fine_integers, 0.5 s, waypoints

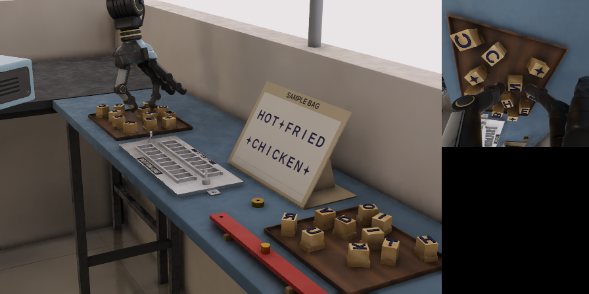R 737 51 53, -5 -20 -98, 93 -36 3, 37, tips 0 -31 176, 30 122 159, 0 29 178, -30 122 159. Camera -700 -1039 535, 82 47 -33, 50 -87 0
73738,5127,5263,24658,16949,-2312,3737,0,-3141,17564,3035,12229,15919,0,2926,17828,-3034,12229,15919

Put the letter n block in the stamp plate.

73769,5253,3770,24599,16892,-2302,2590,0,-2338,17564,3034,12429,15719,0,2426,17828,-3034,12429,15719
